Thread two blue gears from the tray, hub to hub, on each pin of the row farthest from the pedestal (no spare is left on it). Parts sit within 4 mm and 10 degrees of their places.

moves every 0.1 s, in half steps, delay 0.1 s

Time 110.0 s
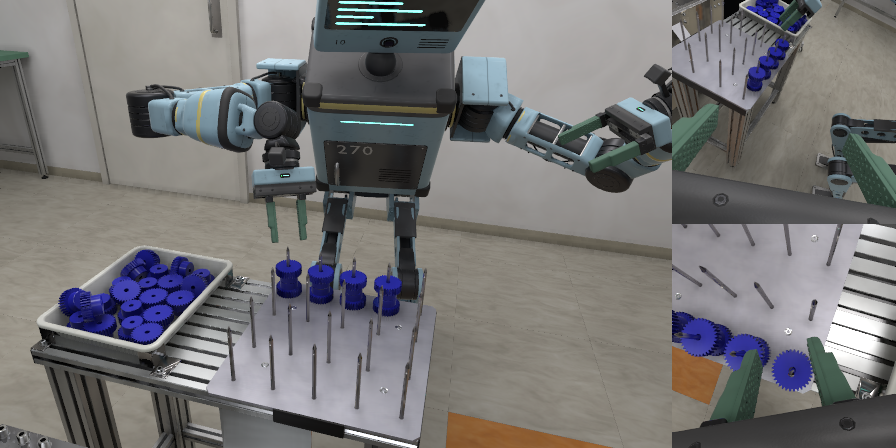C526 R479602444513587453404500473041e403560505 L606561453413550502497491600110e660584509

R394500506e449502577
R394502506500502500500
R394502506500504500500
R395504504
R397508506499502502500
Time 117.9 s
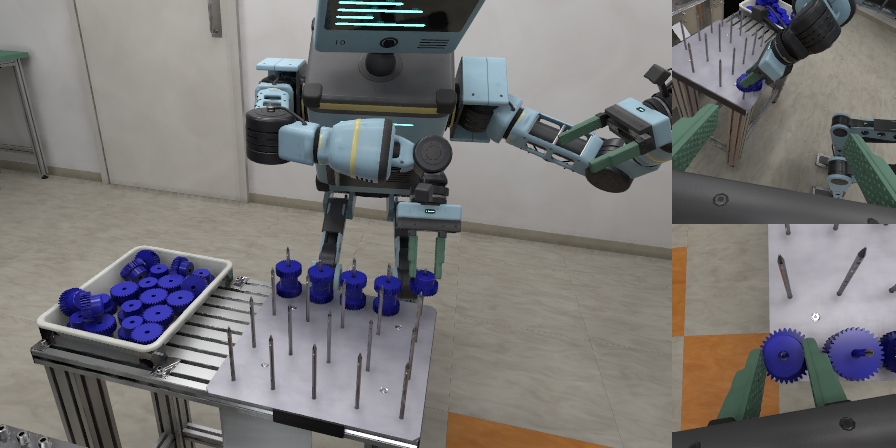C526 R544615433497587450400501508034e470564478 L606561453413550502498491600110e660584509

R502550501
R502530501
R502516501
R502506501500500500510
R502502501500500500508
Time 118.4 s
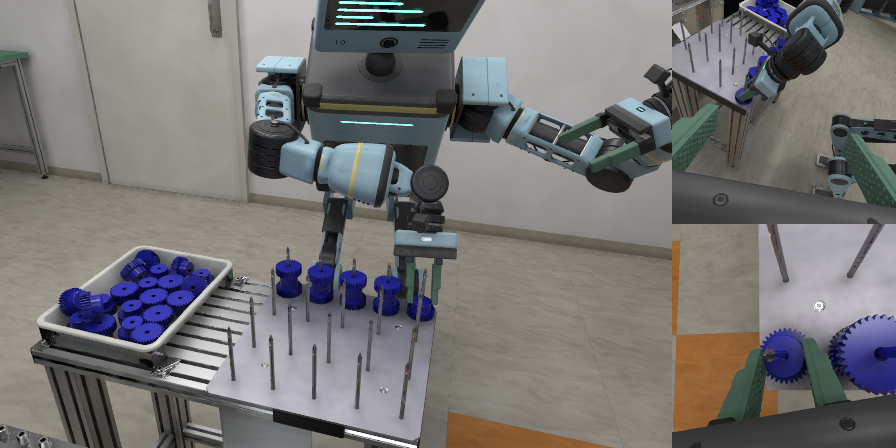C526 R544627433497587450400501508033e471570478 L606561453413550502498491600110e660584509

hold
hold
hold
hold
R499482504
R499462510
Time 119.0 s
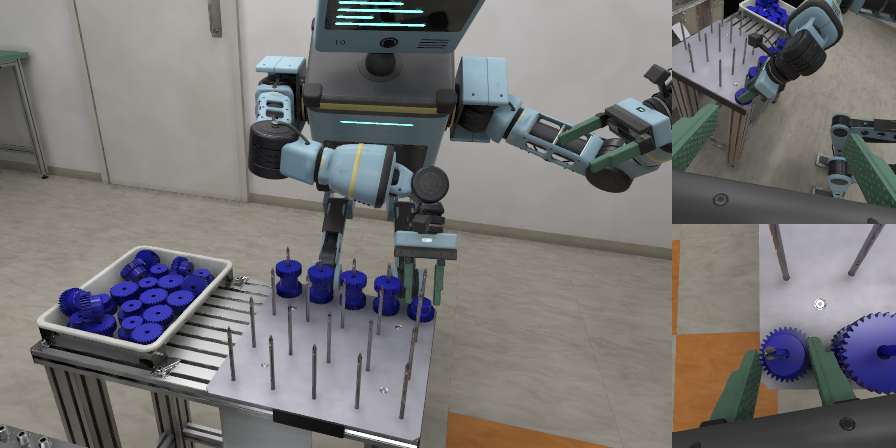C526 R544627433497587451400501508041e471570478 L606561453413550502498491600110e660584509

R501436517
R496420520
R473416519500502500500
R446426514500504500500
R418454503500506500500
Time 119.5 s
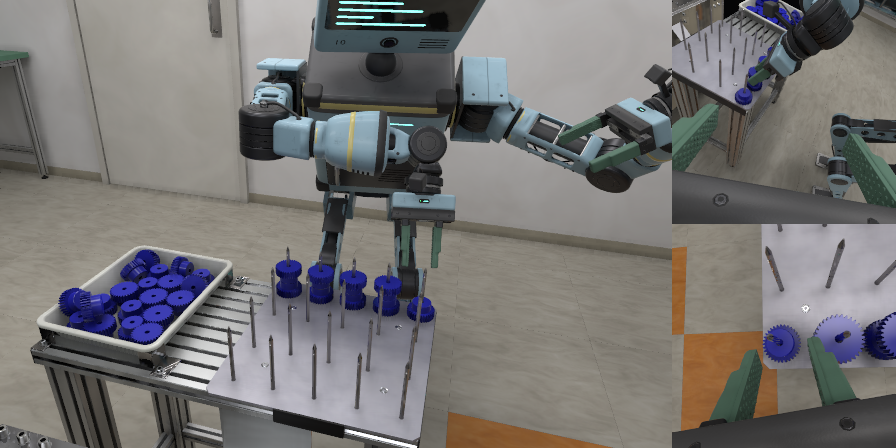C526 R540608438497587450400502508041e467561478 L606561453413550502498491600110e660584509

R400484493500506500515e410486509
R391500488
R391504488500502503500
R390504489500504503500
R391504488500504500500
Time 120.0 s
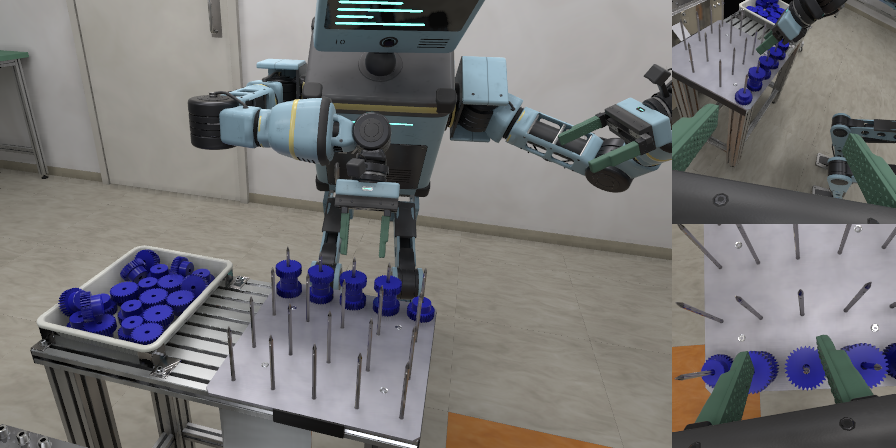C526 R509605435494586450401501513056e438558482 L606561453413550502497491600110e660584509

R391504488500504500500e411498539
R391502488500504500500
R393500489499504502500
R393504489499504502500
R393504486500504500500
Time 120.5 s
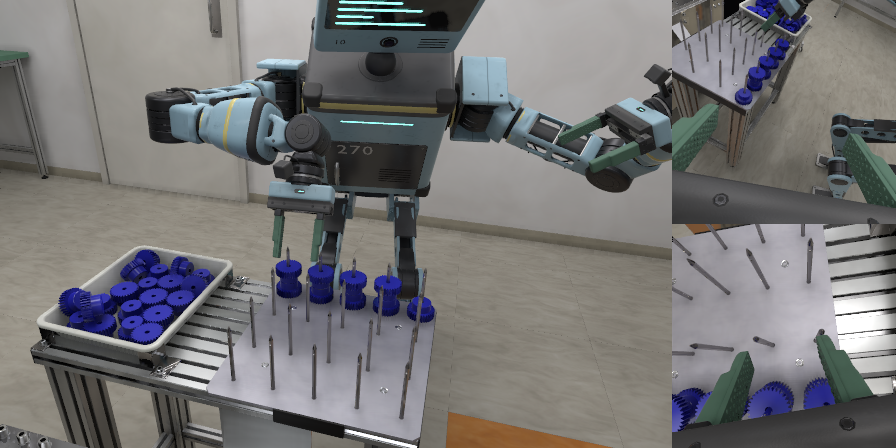C526 R483605432493586449401501516056e419559492 L606561453413550502497491600110e660584509

R391502488500504500500e436500555
R391502488500504500500e440500557
R391502488499504502500e451502553
R393502489499504502500e457504553
R393500489500504500500e461502551
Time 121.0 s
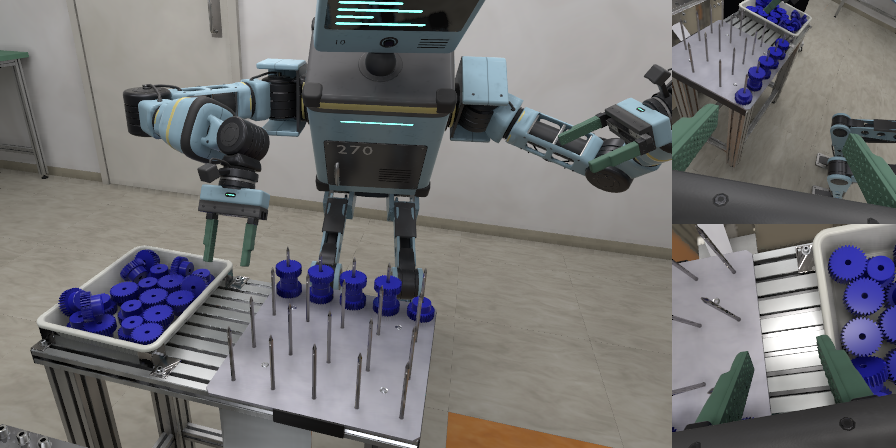C526 R453606429491585449402501519056e402560507 L606561453413550502497491600110e660584509

R397504490500504500500e466504545
R406504489e473504540
R430500492500502500500
R454498495
R479502497
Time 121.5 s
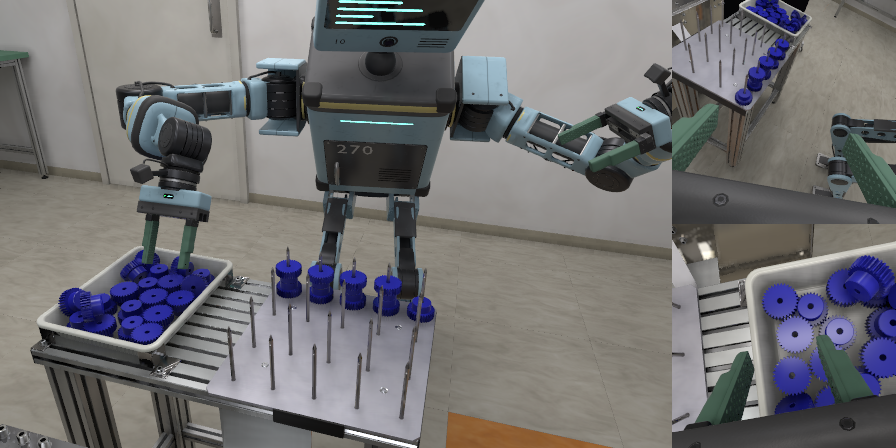C526 R429606426490585449402501522056e394561519 L606561453413550502497491600110e660584509

hold
hold
hold
R500516497
R499536492
R498558485499500502500
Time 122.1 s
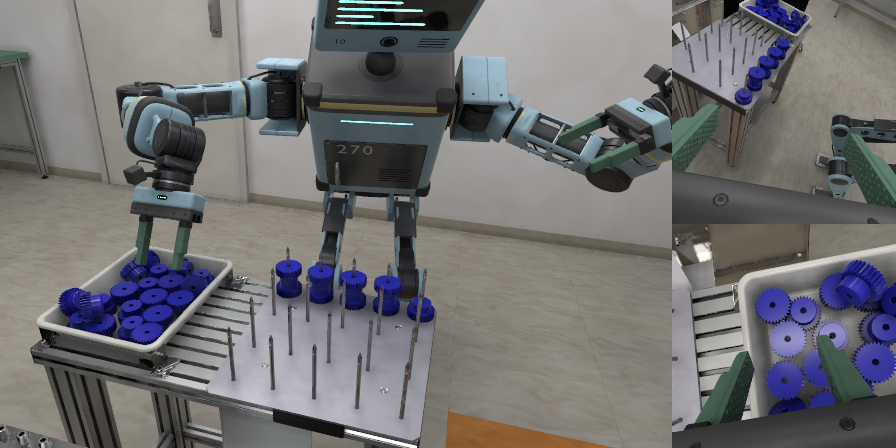C526 R428607426489585449402501522056e393562519 L606561453413550502498491600110e660584509

R499572480
R497570482
R496558486e509516487
R496542489
R499528492
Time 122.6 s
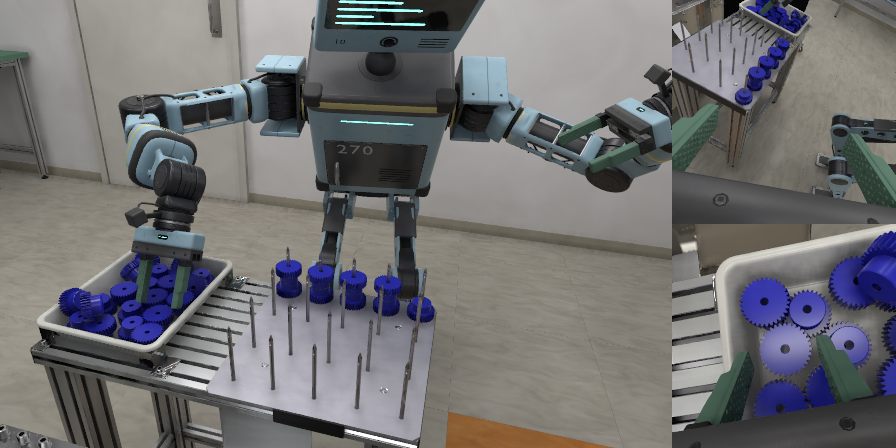C526 R427625421489585449402500522056e395568516 L606561453413550502497491600110e660584509

R500516497
R498506499
hold
hold
R500500500500500500460
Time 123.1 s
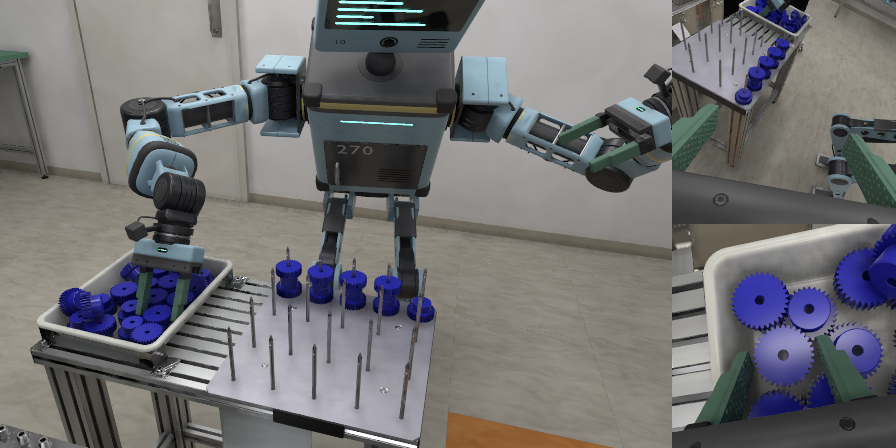C526 R426629420489585449402500522056e396569515 L606561453413550502498491600110e660584509

R500500500500500500460
R500500500500500500460
R500500500500500500490
R500500500500500500490
R500500500500500500490
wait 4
R500482500
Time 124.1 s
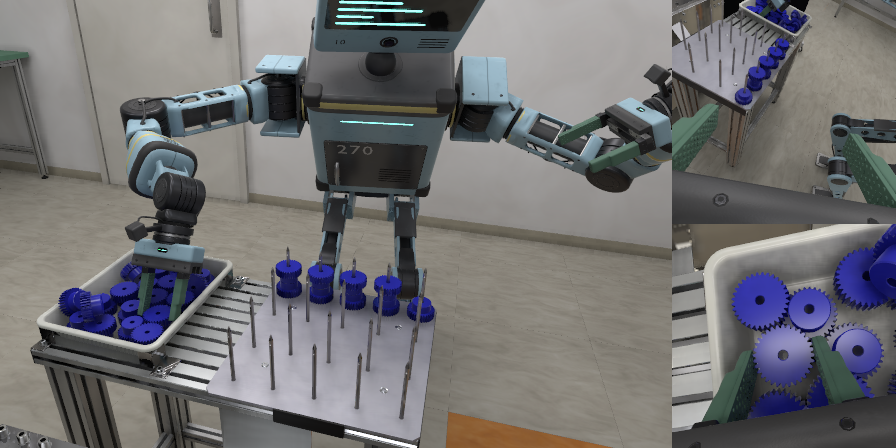C526 R426629420489585448402500522049e396569515 L606561453413550502498491600110e660584509

R506460500
R526440501500496500500
R551434505500492500500
R574432506500490500500
R590440509502488501500e521472470
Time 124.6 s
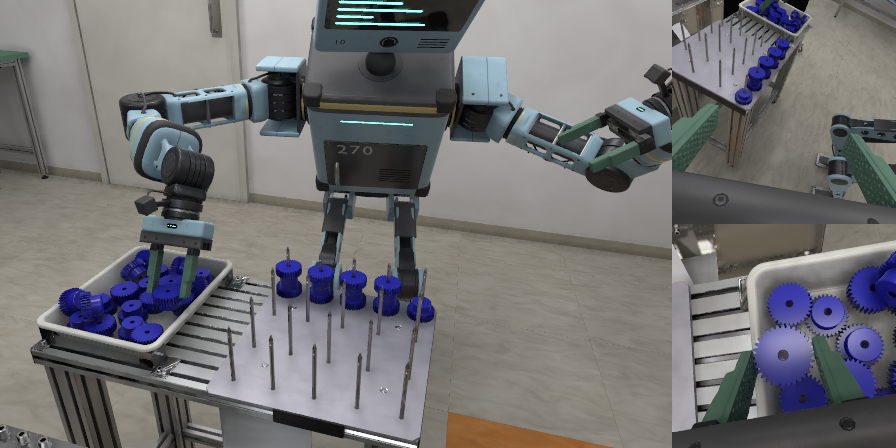C526 R434616421491585448402500518049e396565514 L606561453413550502498491600110e660584509

R597444510500486500500e527470466
R600448510501486498500e529476464
R603454510501486498500e535478459
R607466511500486500500e541484456
R611474509500486500500e548484454
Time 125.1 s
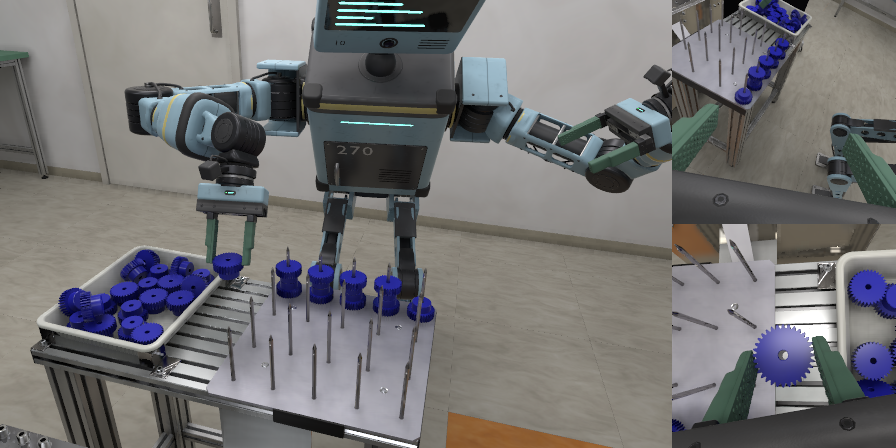C526 R464600424498585447400500504049e406558502 L606561453413550502498491600110e660584509

R611488512500486500500e555488452
R613492511500484500500
R613500511501484498500
R614502512500486497500
R613502514498486499500e570492460
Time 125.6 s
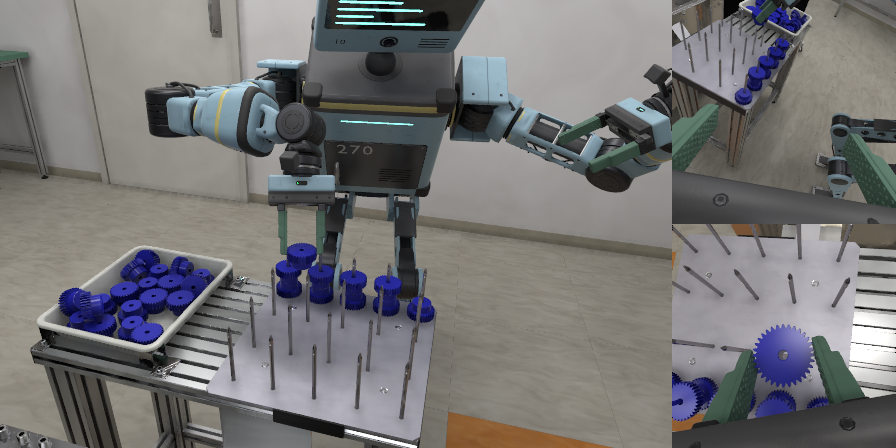C526 R492599427505585448400501491049e419556492 L606561453413550502498491600110e660584509

R611500512500486500500
R613500511500486500500
R614502512500486500500
R611500512498486499500
R606500513498486499500
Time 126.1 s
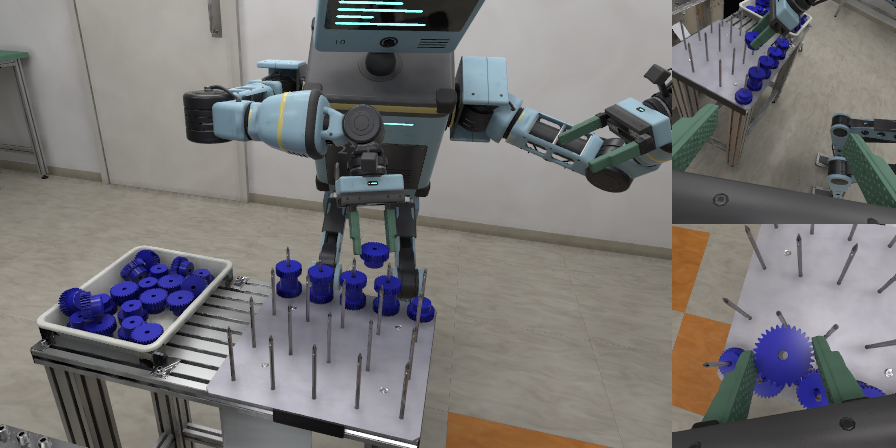C526 R523599430512585449402501478049e441556482 L606561453413550502498491600110e660584509

R599500512500488500500e578496486
R576500508500490500500e563494491
R550500506
R523500504498496499500
hold
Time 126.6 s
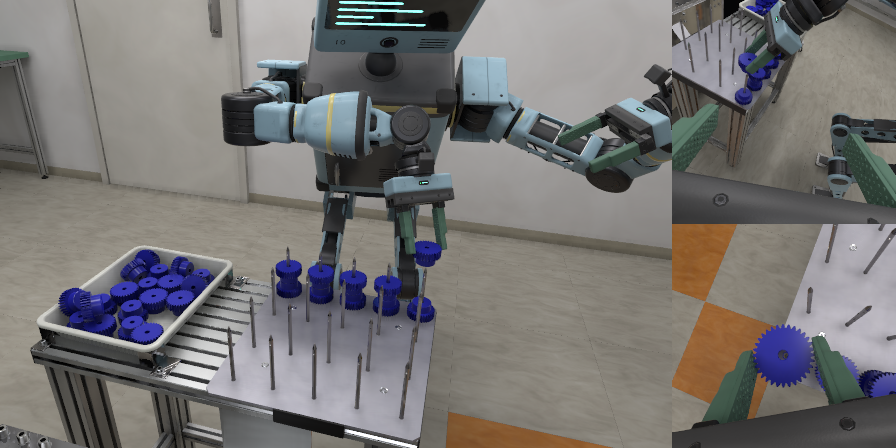C526 R544600433516585450405501470049e459555478 L606561453413550502498491600110e660584509

hold
R499510502
R500520503
R499524502
R499524502
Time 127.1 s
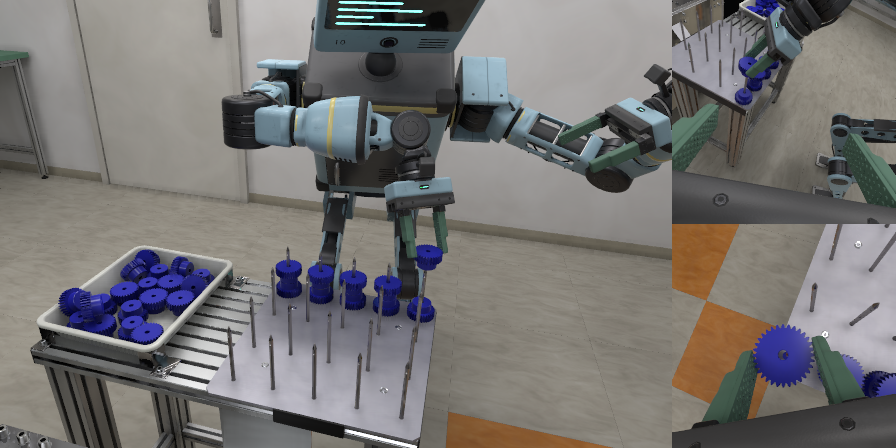C526 R544602433517585450405501469049e460557478 L606561453413550502498491600110e660584509

R500534500
R500546500
R500558503502500501500
R500564503
R500552503
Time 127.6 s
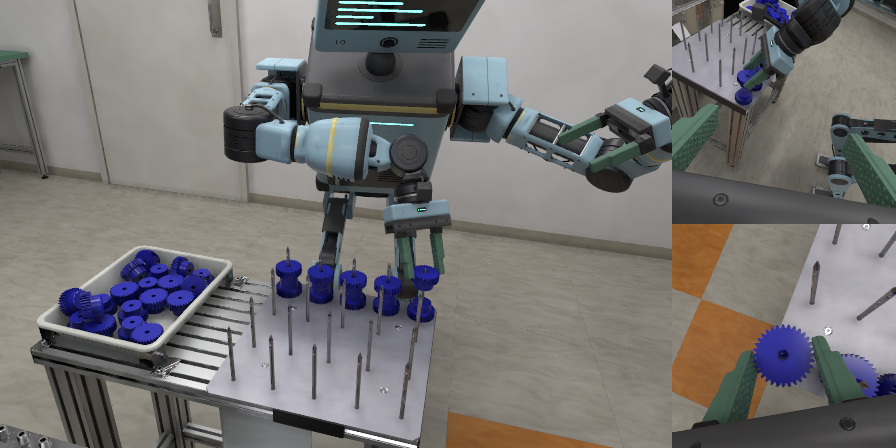C526 R544614433516585450405500470049e460563478 L606561453413550502497491600110e660584509

R500534503
R500518503
R500508503500500500510
R502502501500500500505
R500500500
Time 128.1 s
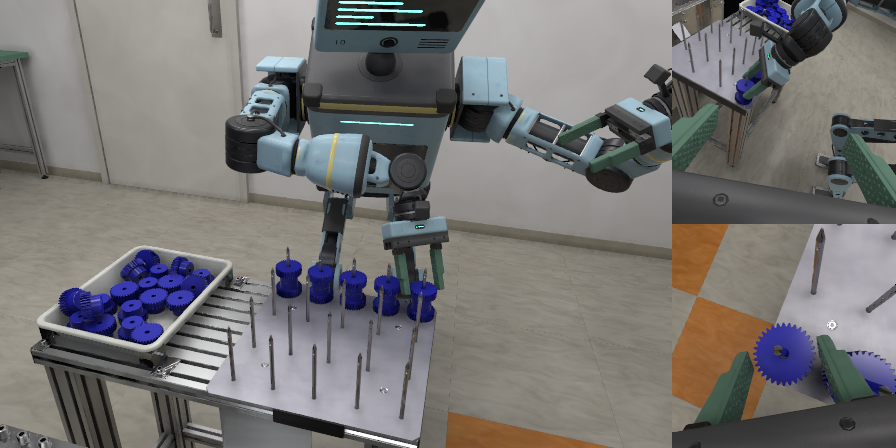C526 R544621433516585450405500470059e460567478 L606561453413550502498491600110e660584509

hold
hold
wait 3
R500486503e497484500
R498470509
R495452514
